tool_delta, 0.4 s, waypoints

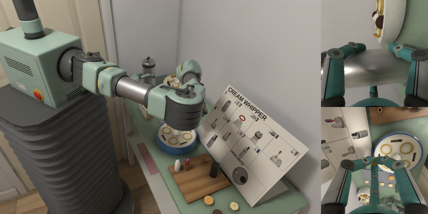R 158 635 723, 21 98 4, -95 19 26, 6, tips 0 -12 146, 9 5 146, -10 6 146. L -49 725 1191, 87 10 48, 17 86 -49, 77, tips 0 43 145, 30 -11 144, -55 -36 146. Base. Camera 813, 1 62 78, 100 -1 0

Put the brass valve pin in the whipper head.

R375584438504486452494t500510495i486491491m514493492 L500500500500500500485t499487498i472497490m547528491 B500500500
